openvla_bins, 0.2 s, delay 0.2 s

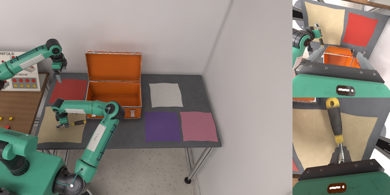R -537 183 1455, -8 63 77, 30 75 -59, 15. L -528 -147 1357, -7 64 76, -3 -77 64, 110. Base. Camera 1329, 8 -64 -77

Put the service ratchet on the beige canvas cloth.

110 129 129 126 139 143 0 128 128 128 128 128 128 255 128 128 128
